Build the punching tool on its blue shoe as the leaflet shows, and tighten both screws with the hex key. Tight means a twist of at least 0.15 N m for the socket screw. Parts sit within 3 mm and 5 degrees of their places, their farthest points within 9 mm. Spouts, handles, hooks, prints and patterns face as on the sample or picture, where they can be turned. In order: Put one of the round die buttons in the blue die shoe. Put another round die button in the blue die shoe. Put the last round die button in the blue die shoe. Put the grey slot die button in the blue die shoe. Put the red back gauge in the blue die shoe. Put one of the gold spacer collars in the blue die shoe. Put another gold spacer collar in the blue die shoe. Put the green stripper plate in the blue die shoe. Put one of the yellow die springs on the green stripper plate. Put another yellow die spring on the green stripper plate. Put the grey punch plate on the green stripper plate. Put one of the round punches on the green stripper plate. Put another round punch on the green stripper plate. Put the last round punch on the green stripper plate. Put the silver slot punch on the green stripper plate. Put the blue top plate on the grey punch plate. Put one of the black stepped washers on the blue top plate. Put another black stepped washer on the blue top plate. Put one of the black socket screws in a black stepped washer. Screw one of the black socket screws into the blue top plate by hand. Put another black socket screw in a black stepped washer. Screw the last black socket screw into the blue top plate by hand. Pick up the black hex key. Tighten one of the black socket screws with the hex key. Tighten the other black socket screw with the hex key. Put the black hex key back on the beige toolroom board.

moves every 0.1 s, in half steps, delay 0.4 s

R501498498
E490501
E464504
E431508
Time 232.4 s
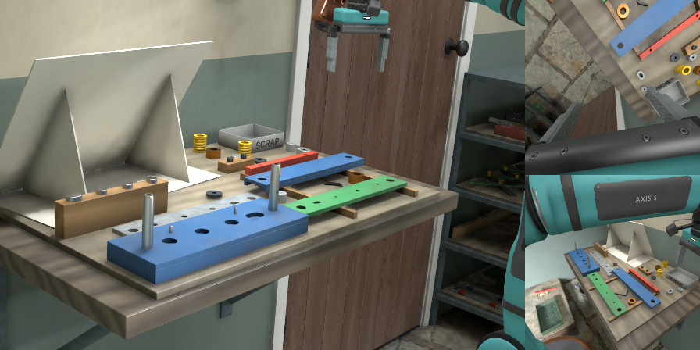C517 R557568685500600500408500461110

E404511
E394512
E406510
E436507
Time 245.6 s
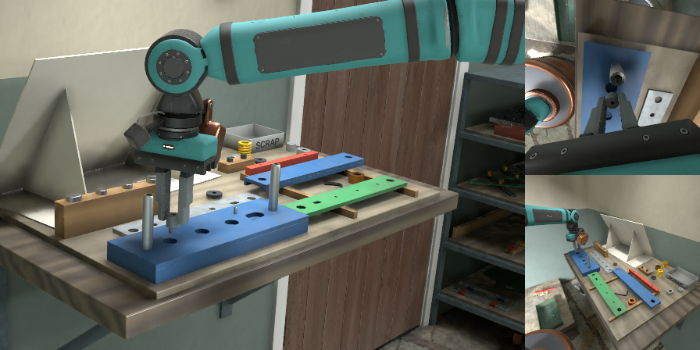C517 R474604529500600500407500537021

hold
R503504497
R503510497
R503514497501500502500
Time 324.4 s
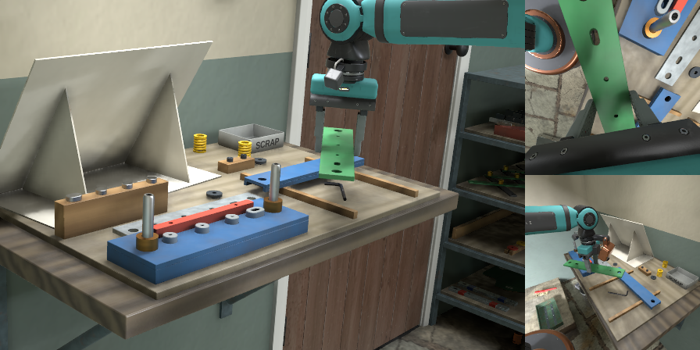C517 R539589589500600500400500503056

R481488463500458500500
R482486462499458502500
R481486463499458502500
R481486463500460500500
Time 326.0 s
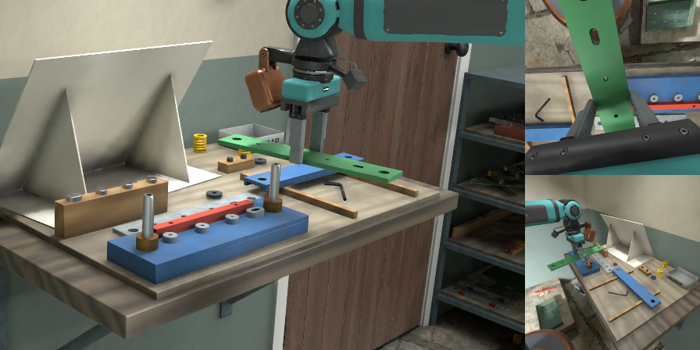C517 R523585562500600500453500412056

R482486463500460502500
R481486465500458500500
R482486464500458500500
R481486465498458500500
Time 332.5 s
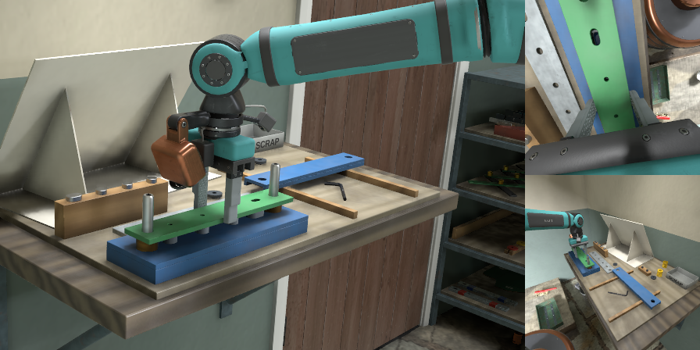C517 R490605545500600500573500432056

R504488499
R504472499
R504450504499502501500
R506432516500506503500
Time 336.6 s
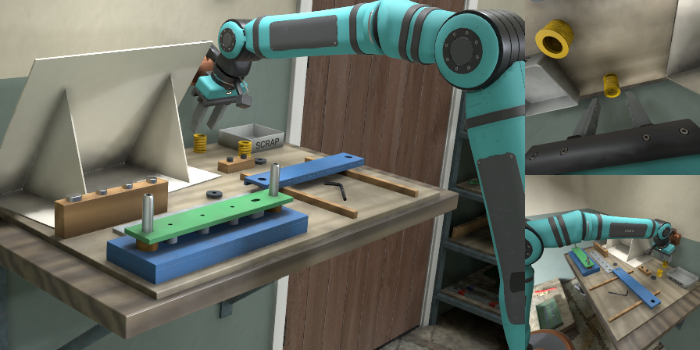C517 R475606680466589531432500427043

hold
hold
R503496500500500500460
R503496500500500500460
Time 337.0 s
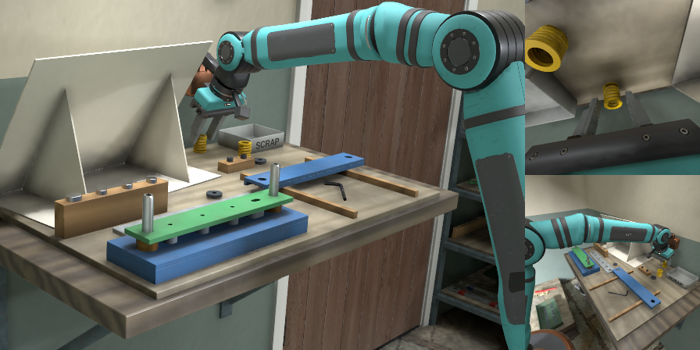C517 R475612680466589531432500427043

R503496500500500500467
hold
hold
hold
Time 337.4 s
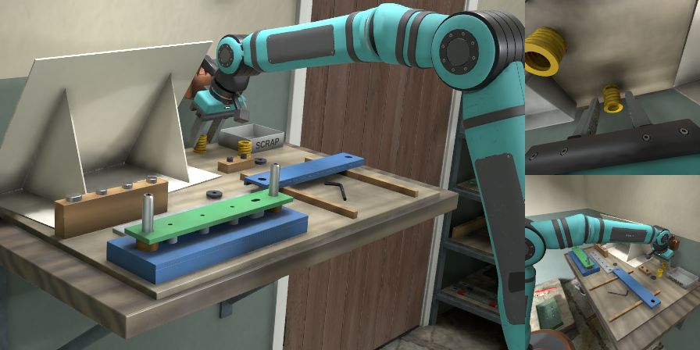C517 R475612680466589531432500427028

R504480496
R510464488
R531450463
R552448435500502500500
R570454413
R580464404500502500500
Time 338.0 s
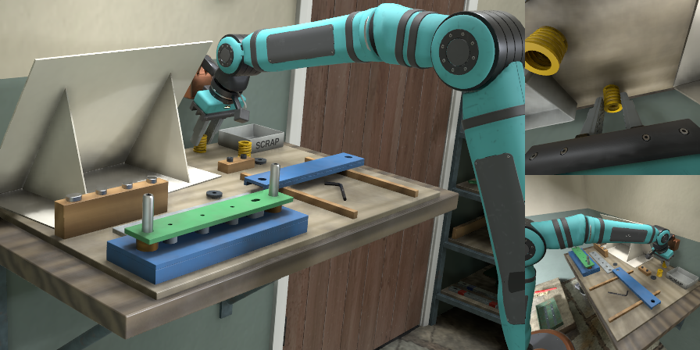C517 R475611680466589531432500427027

R582474400500502500500
R579476397499504499500
R569476393499504499500
R558474388
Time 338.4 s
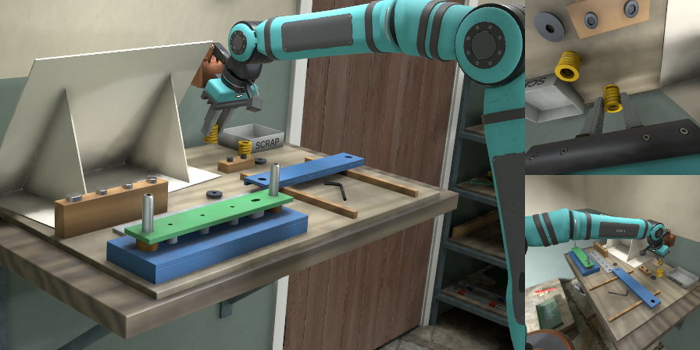C517 R484603668466588532431500427027

R545470383500502500500
R532468379500504500500
R516468374
R503470374499504499500
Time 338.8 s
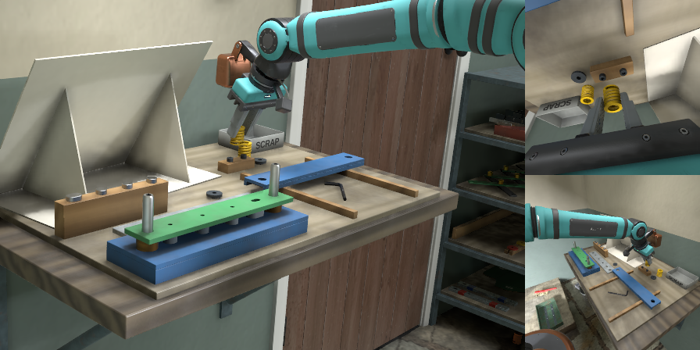C517 R498599649467589533430500429027

R491470374
R483470376499504501500
R477470376
R469468378499504501500
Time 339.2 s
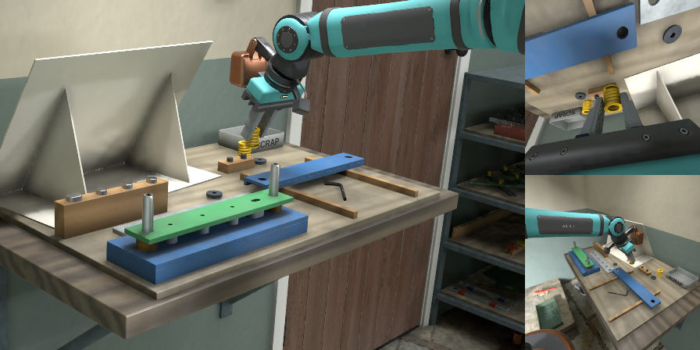C517 R503593626468588534428501430027

R463468378
R458470380499504499500
R456470382
R454470381499502501500
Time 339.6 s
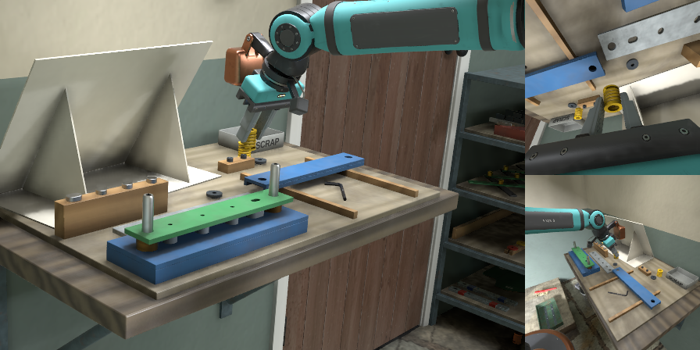C517 R499588603468588535427500432027

R453470381499502502500
R453470381499504502500
R453470383
R453472383
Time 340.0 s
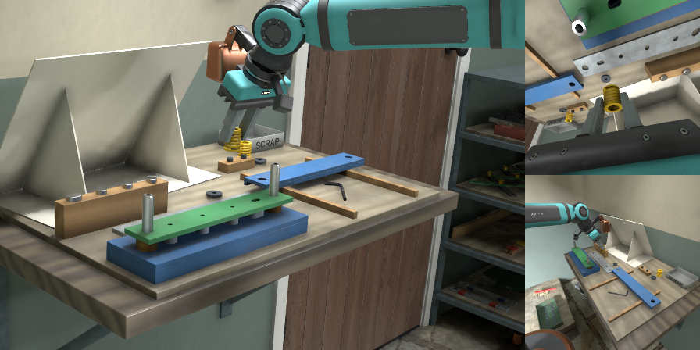C517 R492583581470589535425501434027

R453470382497502500500
R453470382498504499500
R452470382500504500500
R451474383500504500500
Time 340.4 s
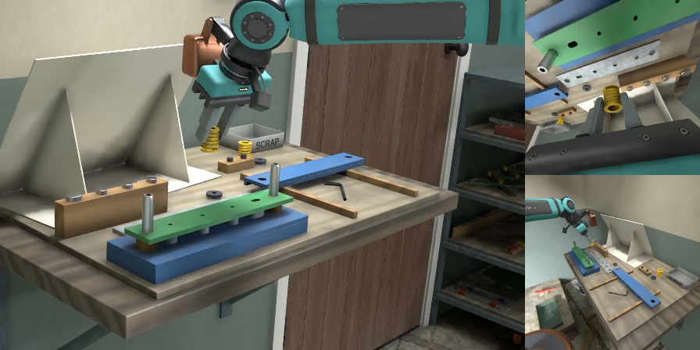C517 R483578560470588536424500435027

R455482387
R460492399497502500500
R473506428
R485518460
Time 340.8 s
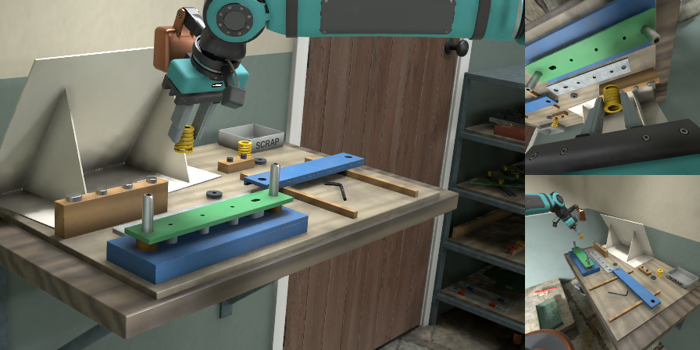C517 R474573538471588537422501437027

R497516485500500500500
hold
hold
hold
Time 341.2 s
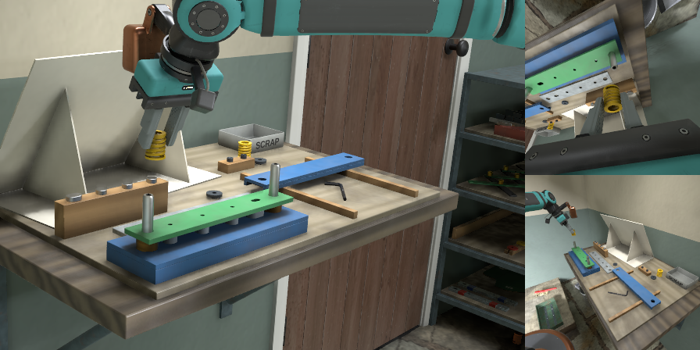C517 R467573521472589536421500438027

R501514498
R501532498
R501546498
R502548497
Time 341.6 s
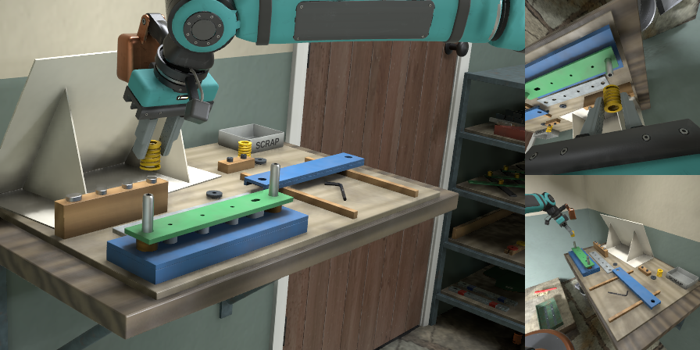C517 R467575521472589536421500438027

R502540497
R502534497
R503540500
R503554500
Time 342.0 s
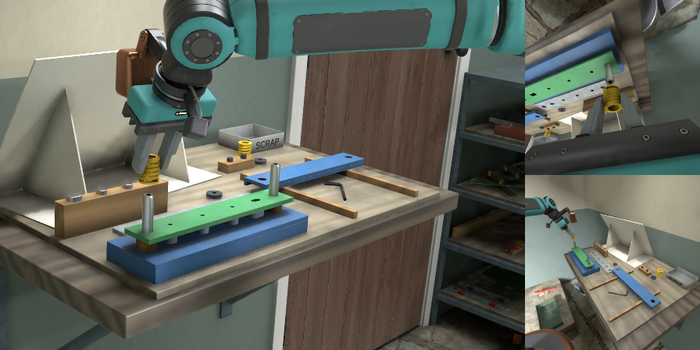C517 R467582520472589536421500438027

R503558500
R503548500
R504532498
R504518498
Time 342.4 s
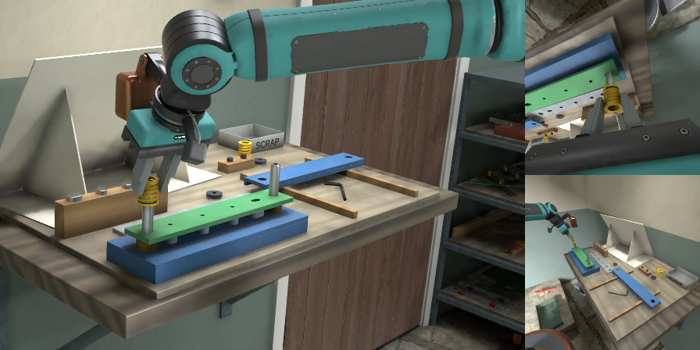C517 R467591520472589536421500438027

R501508498
R501502498
R501502498500500500500
hold
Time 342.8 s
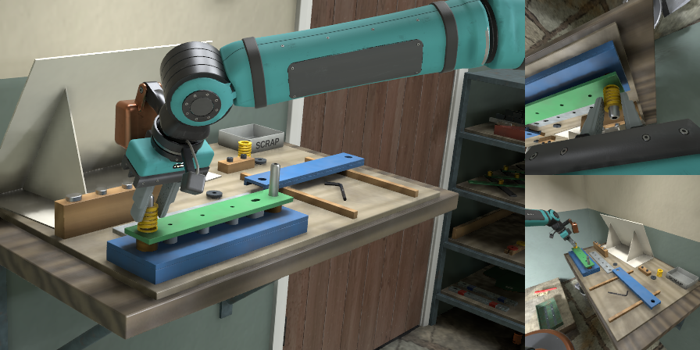C517 R467598520472589536421500438028

hold
R503502500500500500510
R503502500500500500509
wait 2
R503486500
R501472498
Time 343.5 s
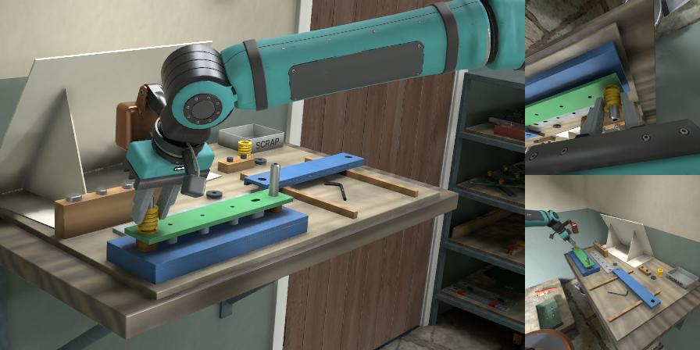C517 R467599520471589537421500438037

R501442498
R501410498
R505394504500502500500
R510398513500504500500
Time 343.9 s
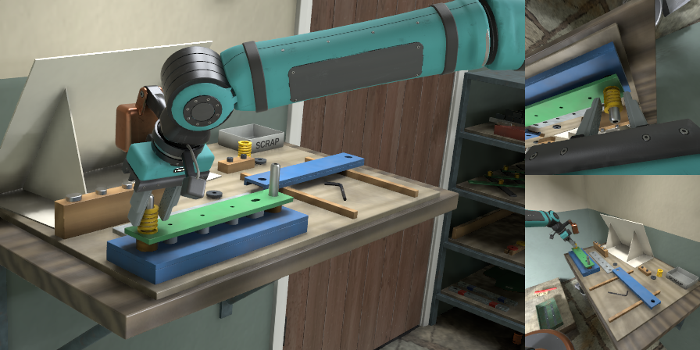C517 R467598520471589537421500438036

R519426540496508499500
R533462576494516498500
R544492605491524496506
R550512613491526496500
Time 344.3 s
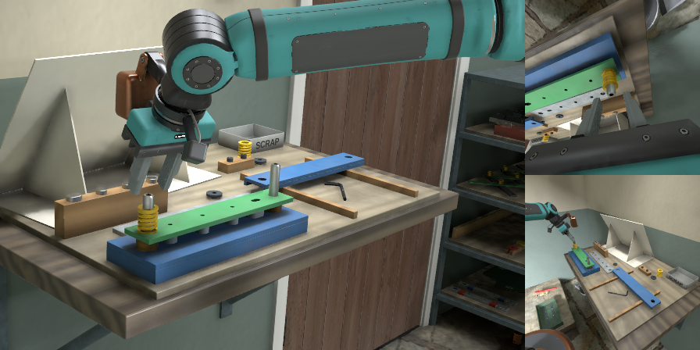C517 R467583521472589537421500439036

R551520616491526496500
R551524615490526497500
R551524617491528495500
R550522619491528496500
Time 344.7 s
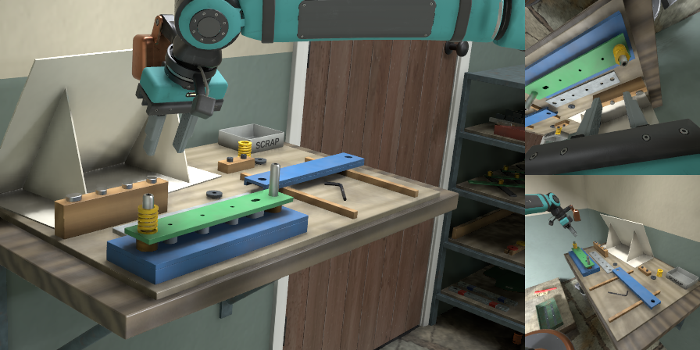C517 R472576535477591535415499448043

R548522618491526496500
R545522619491526497500
R541524620490526497500
R537524620490528497500
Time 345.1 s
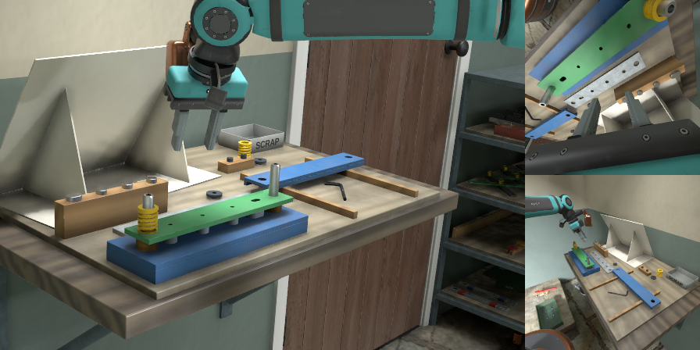C517 R481581557485594532407498463042

R534524621490528498500
R530524622490526498500
R528522623490526499500
R526522623490526499500
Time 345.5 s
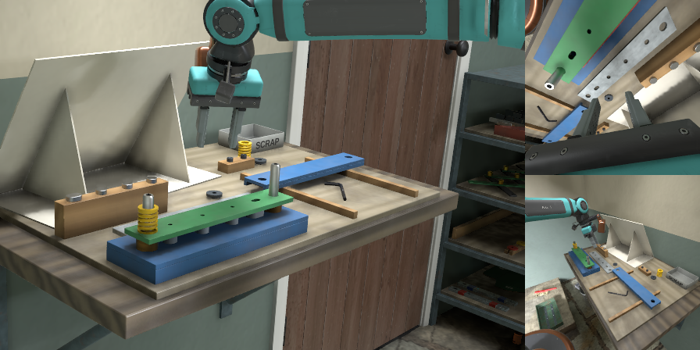C517 R489586579492596527402498479042

R523522623490528499500
R521524624490528500500
R516522624490526500500
R514524623492526501500
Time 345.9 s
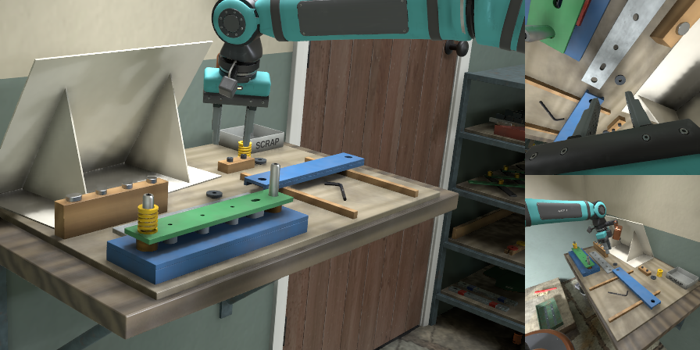C517 R494591602497598521400498497042

R513522623492526501500
R512522624490526502500
R510522623490526502500
R508522622490526502500
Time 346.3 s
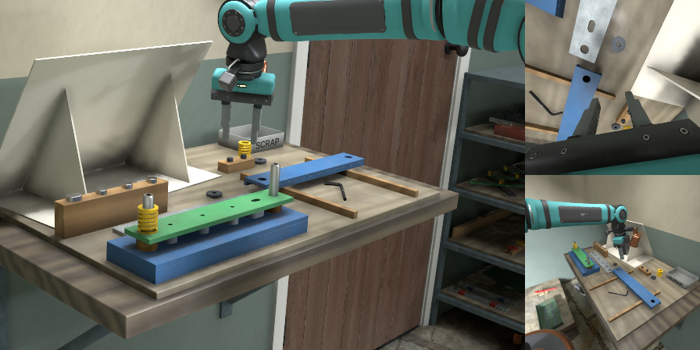C517 R497595625500599514401498514042

R507520619490526503500
R508520614491524503500
R505516595493520503500
R506510567496514500500
